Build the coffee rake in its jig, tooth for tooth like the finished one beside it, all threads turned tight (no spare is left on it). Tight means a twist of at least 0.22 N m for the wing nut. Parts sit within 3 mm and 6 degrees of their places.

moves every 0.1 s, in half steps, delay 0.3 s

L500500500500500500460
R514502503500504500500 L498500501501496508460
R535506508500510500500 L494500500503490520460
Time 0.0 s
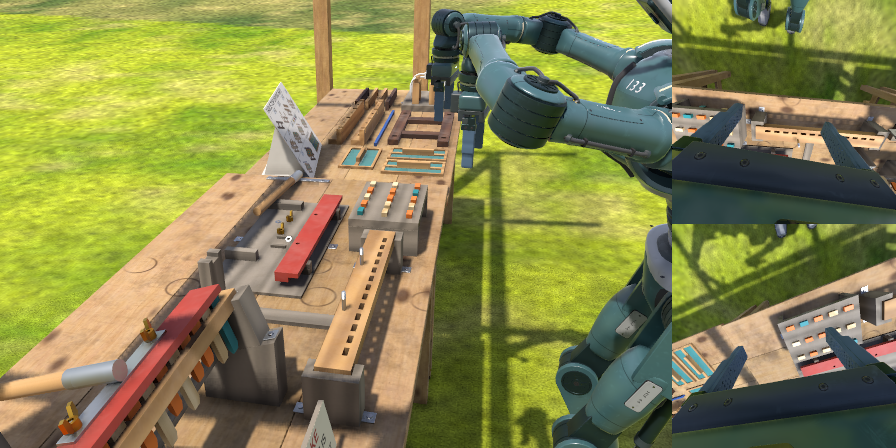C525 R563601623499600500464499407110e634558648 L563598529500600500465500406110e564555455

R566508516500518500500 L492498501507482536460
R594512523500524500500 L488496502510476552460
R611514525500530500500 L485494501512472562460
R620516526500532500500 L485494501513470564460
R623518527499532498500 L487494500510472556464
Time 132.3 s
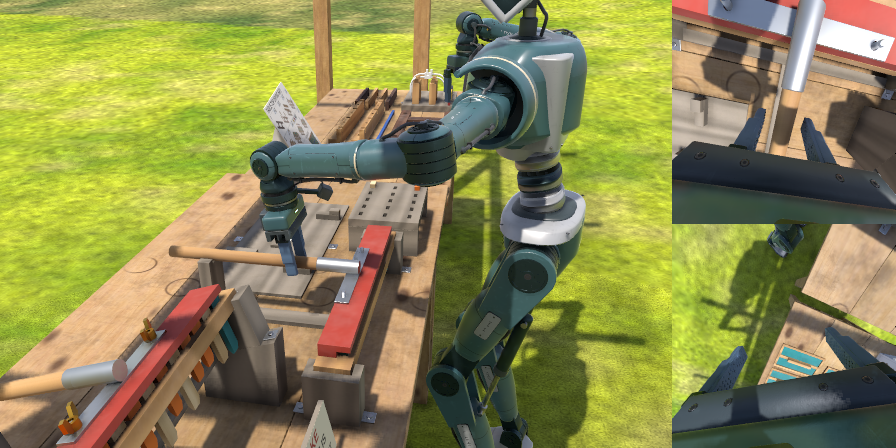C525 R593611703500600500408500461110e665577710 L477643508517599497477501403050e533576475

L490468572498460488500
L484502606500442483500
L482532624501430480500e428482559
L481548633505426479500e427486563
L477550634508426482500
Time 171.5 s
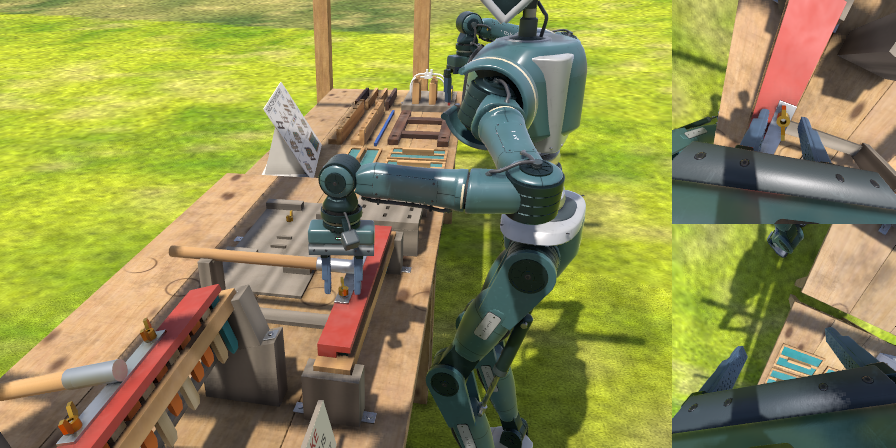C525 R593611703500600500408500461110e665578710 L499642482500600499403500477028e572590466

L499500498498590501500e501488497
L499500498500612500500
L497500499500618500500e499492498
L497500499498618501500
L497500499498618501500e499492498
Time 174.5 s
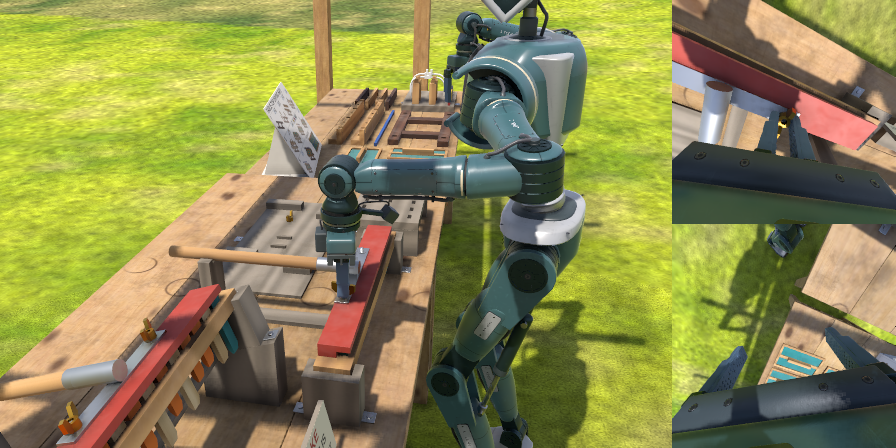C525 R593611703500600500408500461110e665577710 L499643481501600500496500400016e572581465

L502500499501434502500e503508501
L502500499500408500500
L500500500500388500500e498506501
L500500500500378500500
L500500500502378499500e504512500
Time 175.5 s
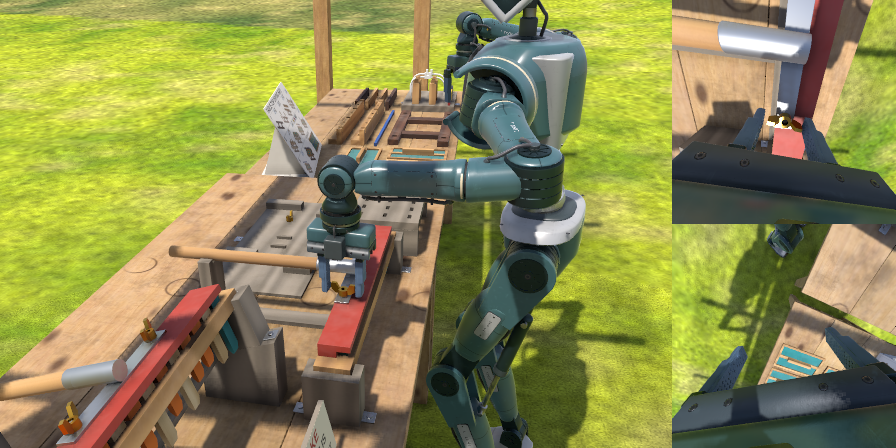C525 R593611703500600500408500461110e665577710 L499643481501600500600499500052e572583465

L500500500502376499500
L500500500502376499500e503510501
L500500500500376500500
L500500500500378500500e503510501
L498500501500378500500
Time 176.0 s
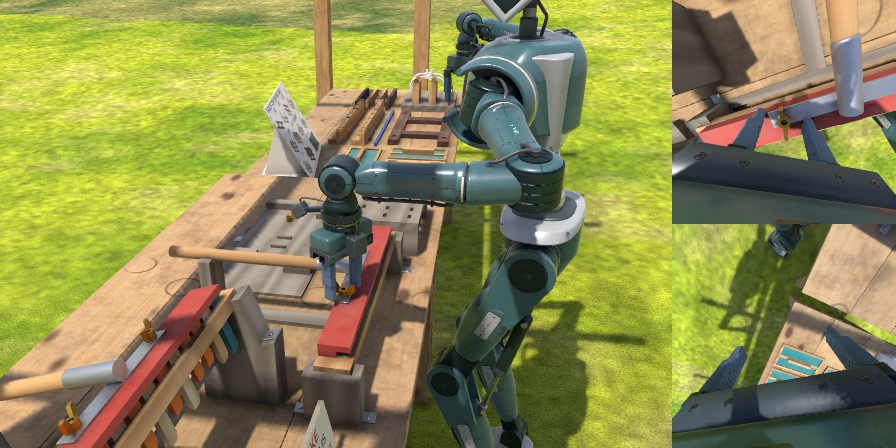C525 R593611703500600500408500461110e665577710 L499643481500600501552499585052e572585466

L500500500500376500500e501512502
L500500500500376500500
L500500500500376500500e501514502
L500500500500378500500
L500500500502376499500e499514503
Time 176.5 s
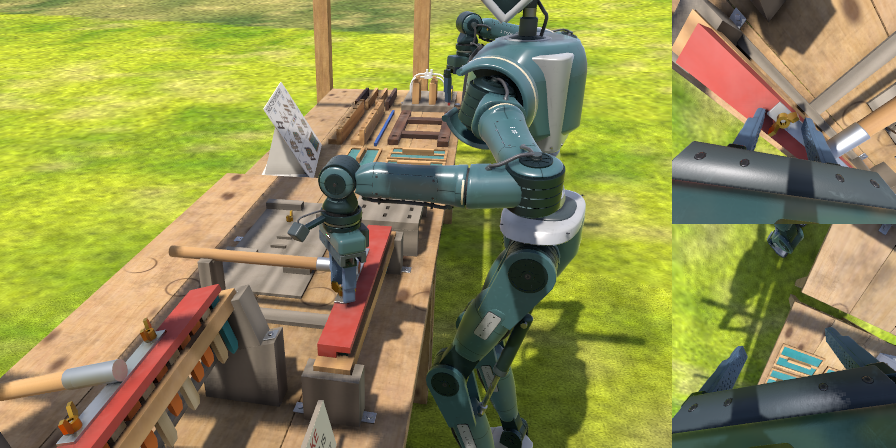C525 R593611703500600500408500461110e665577710 L499643482500600500446500584052e573587466

L500500500502376499500
L500500500500376500500e501512502
L500500500500378500460e503518503
L500500500500378500460
L501500497500384500460e499510503
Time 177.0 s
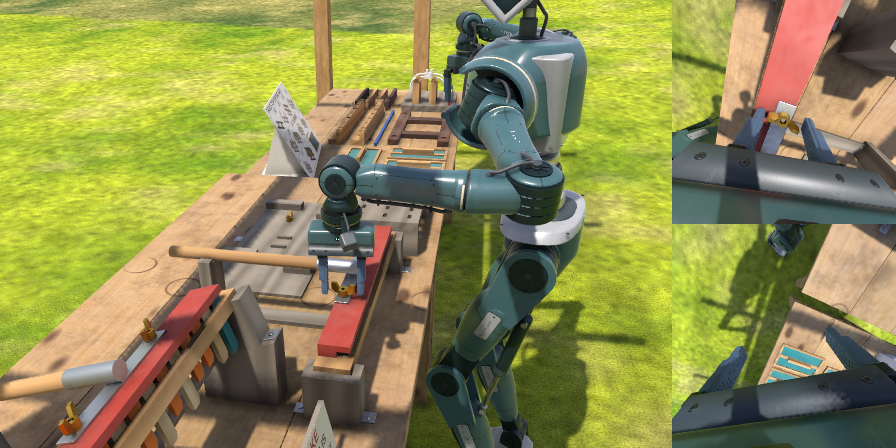C525 R593611703500600500408500461110e665578710 L499643481500600500401500488052e572590466

L500500500500424500460
L500500500500478500467
L500500500500544500500e500498500
L500500500500594500500
L500500500500616500500e501490497
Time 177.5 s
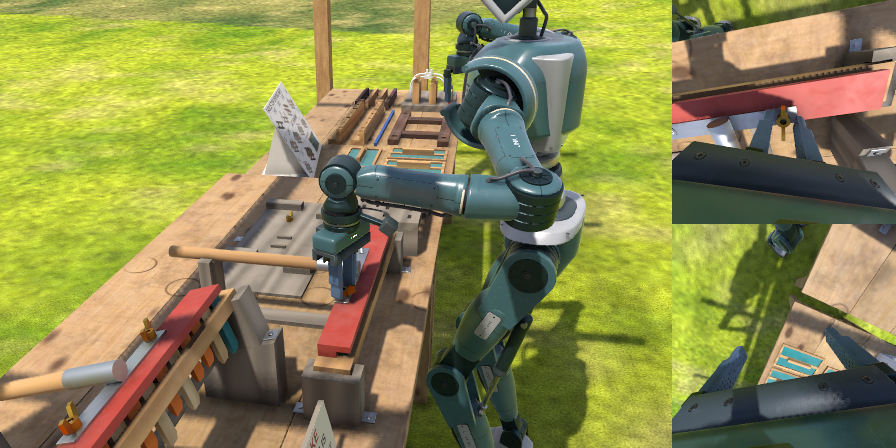C525 R593611703500600500408500461110e665577710 L499643481500600499447499416019e572593467

L500500500500624500500
L498500501500622500500e501490497
L498500501498622501500
L498500501498622501500e497490499
L498500501498622501500
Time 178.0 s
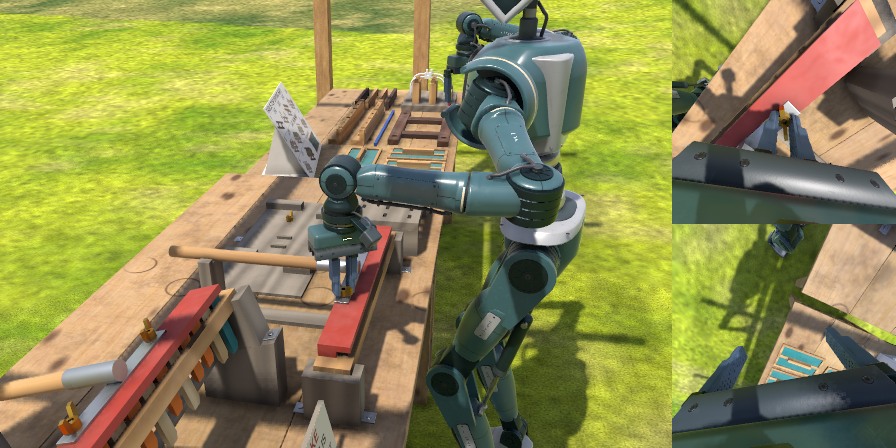C525 R593611703500600500408500461110e665578710 L499643482500600500400500499016e573590466

L498500501500622500500e504496499
L498500501500622500500
L498500501500624500500e497492499
L498500501500622500500
L498500501501622502500e502494499
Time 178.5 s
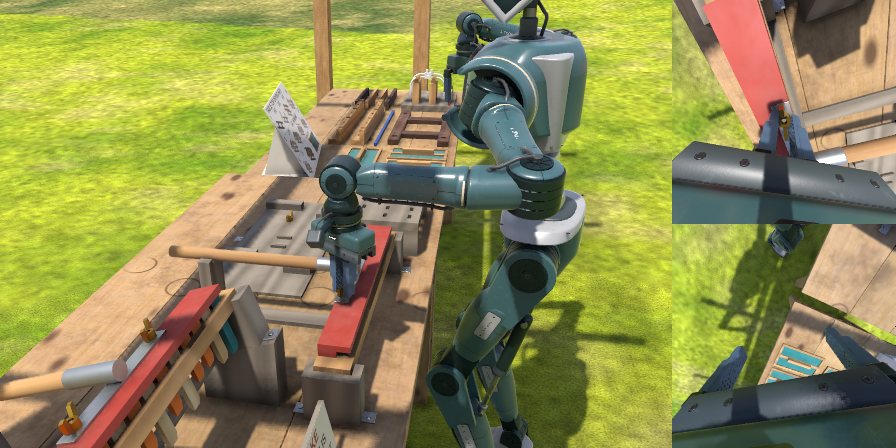C525 R593611703500600500408500461110e665577710 L500643481500600500445500583016e572587466

L498500501501624502500
L498500501498622501500e496494500
L498500501498622501500
L498502501500622500500e502498499
L498502501500622500500
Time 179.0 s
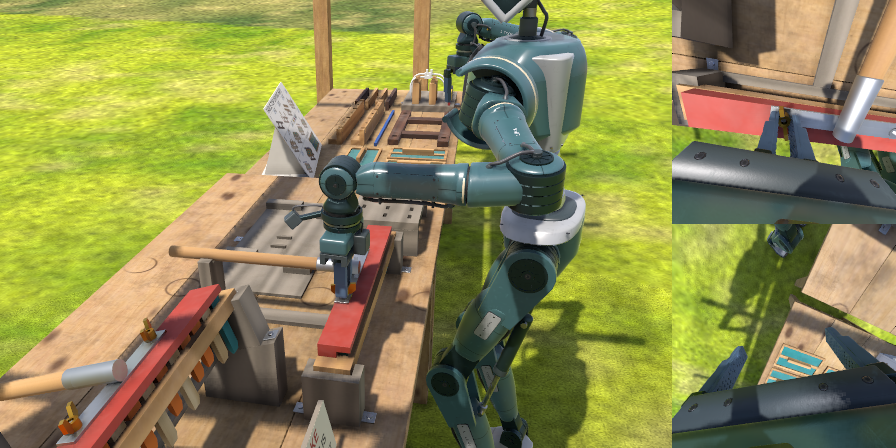C525 R593611703500600500408500461110e665577710 L500643481500600500560500580016e572584465

L498502501500622500500e496494500
L498502501500622500500
L499502503500620500500e502498499
L499502503500622500500
L498502501500624500500e502498499
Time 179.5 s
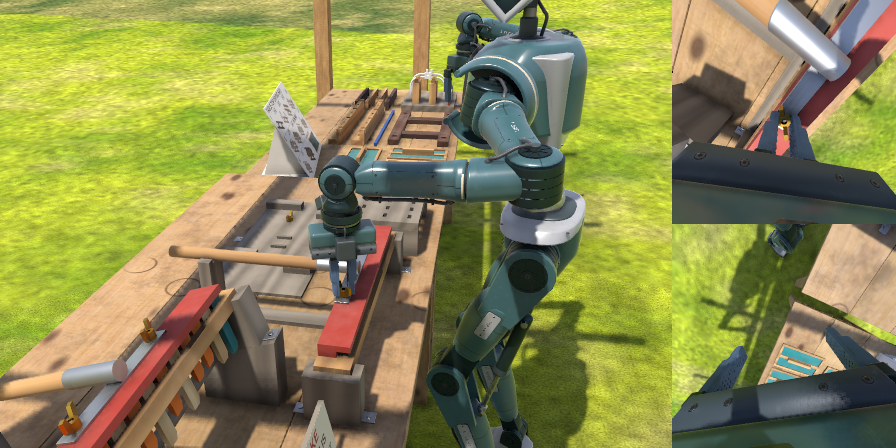C525 R593611703500600500408500461110e665578710 L500643481501600500600499494016e572582465

L498502501500622500500
L498502501498622501500e502496499
L498502501498614501500
L498502501500574500500
hold
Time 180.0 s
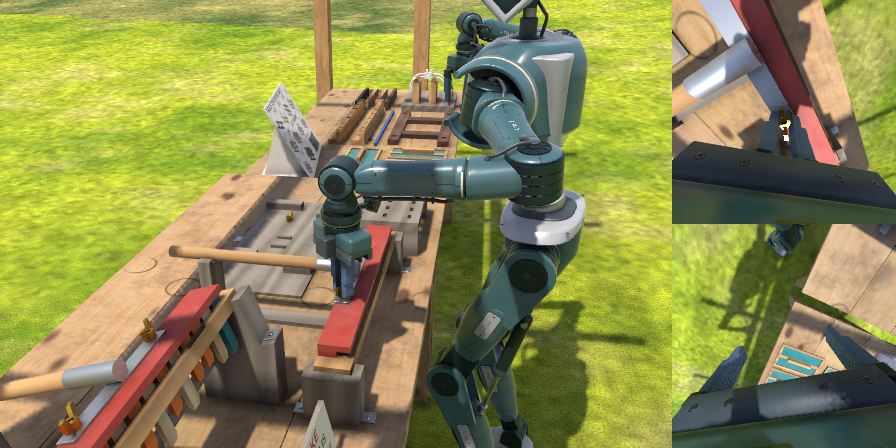C525 R593611703500600500408500461110e665577710 L499643481501600500540500408016e572581465

L498502501500506500500
hold
hold
L498502501500486500536
L498502501500472500500e504510500
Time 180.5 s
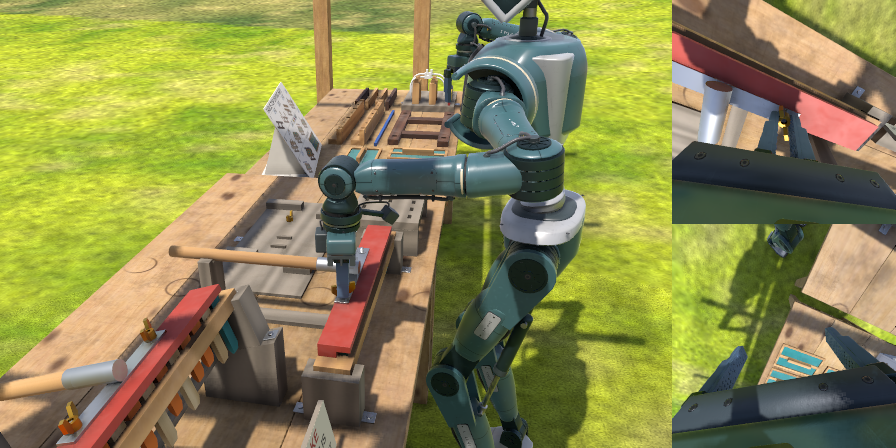C525 R593611703500600500408500461110e665577710 L499643481500600500496500400016e572580465

L500500500500452500500
L502500499500434500500
L502500499500414500500e500504500
L500500500500396500500
L500500500500388500500e500508500
